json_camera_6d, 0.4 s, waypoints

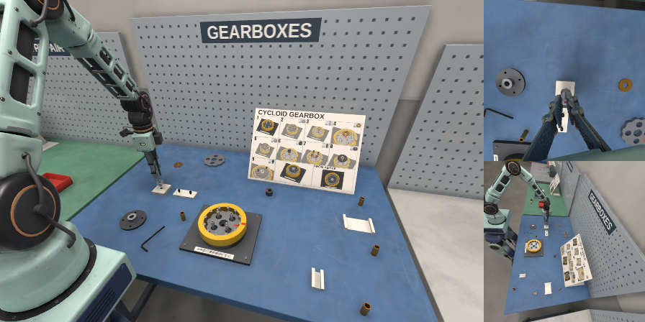R -330 46 856, 3 84 54, -8 -54 84, 10. Base. Camera 584, -3 -84 -54
{"arm": {"position": [-0.330, 0.046, 0.856], "rotation": [-0.996, 0.067, -0.051, -0.079, -0.539, 0.839], "gripper": 0.010}, "base": [0.000, 0.000, 0.000]}

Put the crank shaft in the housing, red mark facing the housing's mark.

{"arm": {"position": [-0.316, -0.005, 0.809], "rotation": [-1.000, 0.026, 0.015, -0.002, -0.543, 0.839], "gripper": 0.000}, "base": [0.000, 0.000, 0.000]}
